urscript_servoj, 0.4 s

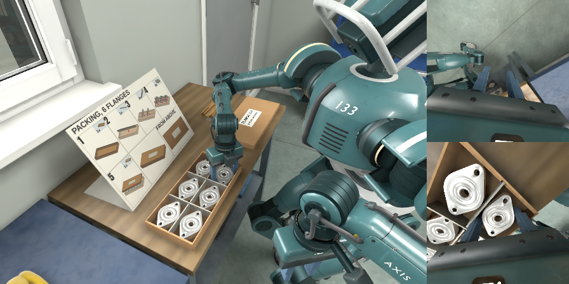R joints 61 40 -77 123 68 -96 154, 345 -119 18, 0 1 -100, -97 -26 0, 67. L joints 90 79 -73 133 102 -102 -34, 310 298 180, 0 0 -100, 100 0 0, 36. Torso joints 256. Base. Camera 515 497 679, -16 -76 -63, -98 21 0
servoj([1.0671, 0.6897, -1.3418, 2.1443, 1.1944, -1.6803, 2.6943]) # right
rq_move(99) # right
servoj([1.5672, 1.3710, -1.2762, 2.3213, 1.7770, -1.7837, -0.6004]) # left
rq_move(171) # left
set_torso([0.256])
set_base([0.000, 0.000, 0.0000])

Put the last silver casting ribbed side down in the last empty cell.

servoj([1.0902, 0.6887, -1.3161, 2.1595, 1.2327, -1.7093, 2.7051]) # right
set_base([0.000, 0.000, 0.0001])
